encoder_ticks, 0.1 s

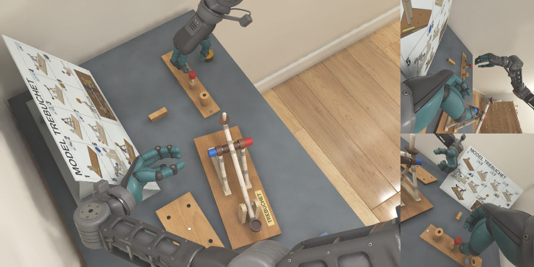R joints 46 34 -55 85 64 -55 -18, 601 -115 120, 3 0 -100, 59 80 1, 35, tips 15 22 124, 24 71 125, 7 72 125, -10 40 66. L joints 48 26 -46 40 120 -96 6, 525 165 164, -77 -64 -1, -56 66 50, 30, tips 15 -24 124, 24 -69 125, 7 -70 125, -10 -40 66. Torso joints 472. Base. Camera 288 535 1108, 20 -42 -89, -93 -36 -4
2566,2432,1423,3010,2771,1418,1841,35,15,22,124,24,71,125,7,72,125,-10,40,66,2593,2342,1519,2500,3409,952,2111,30,15,-24,124,24,-69,125,7,-70,125,-10,-40,66,472,0,0,2048

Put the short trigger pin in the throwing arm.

2557,2415,1422,2966,2778,1432,1827,35,15,22,124,24,72,125,7,72,125,-10,41,65,2593,2342,1519,2500,3409,952,2111,31,15,-24,124,23,-70,125,7,-70,125,-10,-40,66,472,0,0,2048
